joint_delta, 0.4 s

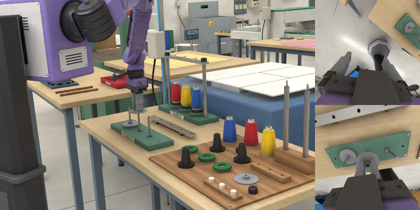R joints 117 -3 29 96 -38 -39 94, 459 -56 116, 0 0 -100, -43 -90 0, 19. L joints 170 87 25 131 -34 -124 86, 360 330 364, 0 0 -100, 0 -100 0, 94. Torso joints 838. Base. Camera -784 -1088 534, 77 58 -25, 59 -81 -6

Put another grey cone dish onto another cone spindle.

R493496497495498505499494 L500500500500500500500500 B500500500
